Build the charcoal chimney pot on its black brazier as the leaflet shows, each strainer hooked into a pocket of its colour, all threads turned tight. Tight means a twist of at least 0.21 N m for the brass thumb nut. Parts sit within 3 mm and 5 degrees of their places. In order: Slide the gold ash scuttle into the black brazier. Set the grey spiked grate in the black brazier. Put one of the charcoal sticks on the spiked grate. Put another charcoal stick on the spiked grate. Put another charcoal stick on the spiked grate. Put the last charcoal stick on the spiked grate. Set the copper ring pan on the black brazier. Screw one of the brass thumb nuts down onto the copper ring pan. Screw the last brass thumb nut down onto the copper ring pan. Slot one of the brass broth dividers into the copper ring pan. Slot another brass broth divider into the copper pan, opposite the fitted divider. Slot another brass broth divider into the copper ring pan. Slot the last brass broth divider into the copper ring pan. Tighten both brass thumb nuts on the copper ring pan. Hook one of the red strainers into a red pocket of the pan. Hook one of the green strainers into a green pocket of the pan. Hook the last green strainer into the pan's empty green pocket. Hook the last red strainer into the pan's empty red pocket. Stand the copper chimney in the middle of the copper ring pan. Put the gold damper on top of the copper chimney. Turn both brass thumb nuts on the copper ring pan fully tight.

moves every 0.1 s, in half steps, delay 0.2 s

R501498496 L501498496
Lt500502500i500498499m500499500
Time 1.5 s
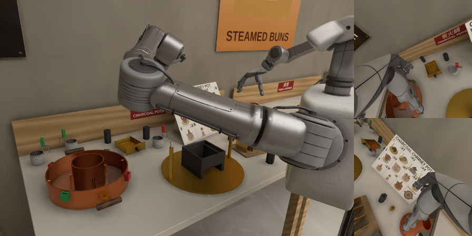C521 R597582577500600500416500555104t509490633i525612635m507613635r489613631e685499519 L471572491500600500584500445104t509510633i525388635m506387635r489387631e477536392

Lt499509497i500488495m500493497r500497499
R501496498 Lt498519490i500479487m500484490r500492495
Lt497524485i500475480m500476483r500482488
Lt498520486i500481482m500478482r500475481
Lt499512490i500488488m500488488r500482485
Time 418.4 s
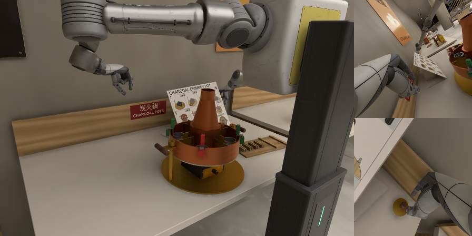C521 R575625660500600499424500564021t514525634i517576636m507547580r489544572e648530593 L444569513527591532441542431010t515468635i517431635m507453580r489456571e442500407

hold
hold
hold
R500496497
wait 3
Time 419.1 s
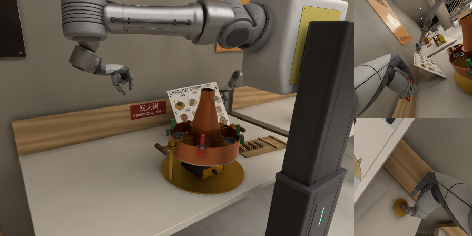C521 R574625659500600500423500564021t514525634i517576636m507547580r489544572e648530593 L444569513528591532441542431010t515468635i517431635m507453580r489456571e442500407

R501518498
R501538498
R501550498
R503546500
R501540498
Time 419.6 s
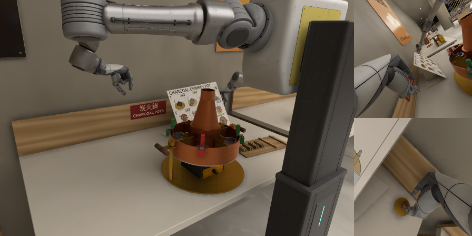C521 R574628660500600499423500564021t514525634i517576636m507547580r489544572e646534592 L444569513528591532441542431010t515468635i517431635m507453580r489456571e442500407

R500532497
R501518496
hold
hold
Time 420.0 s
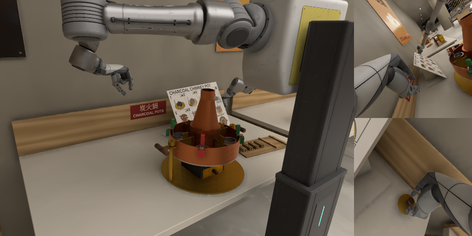C521 R574638660500600499423500564021t514525634i517576636m507547580r489544572e642544588 L444569513527591532441542431010t515468635i517431635m507453580r489456571e442500407

Rt501503500i500498500
Rt501506500i500495500
R501498498t501506500i500495500
Rt501505500i500494500
Rt501504500i500494500
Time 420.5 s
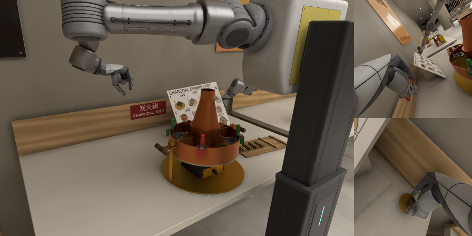C521 R574639660500600500423500564019t515526634i517575636m507547580r489544572e641544588 L444569513528591532441542431010t515468635i517431635m507453580r489456571e442500407

Rt501504500i500494500
Rt501504500i500494500
Rt500499500
Rt500506498i501492497m500500499r500500499
